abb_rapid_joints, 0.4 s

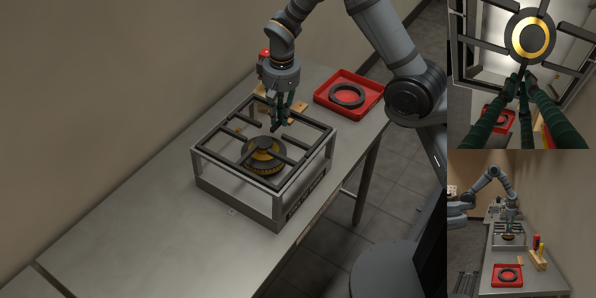R joints -8 47 33 115 -8 36 21, 482 -191 180, 1 0 -100, 94 34 1, 20. Torso joints 860. Base. Camera 609 791 1087, 3 -69 -72, -100 3 -7
MoveAbsJ [-7.9,46.9,33.4,115.4,-8.3,35.9,21.0], vmax, fine, tool0;
g_MoveTo 20.3;
Set_torso [859.6];
Set_base [0.0,0.0,0.0];

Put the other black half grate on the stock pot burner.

MoveAbsJ [-7.9,47.1,33.5,115.6,-7.6,35.2,20.7], vmax, fine, tool0;
g_MoveTo 38.8;
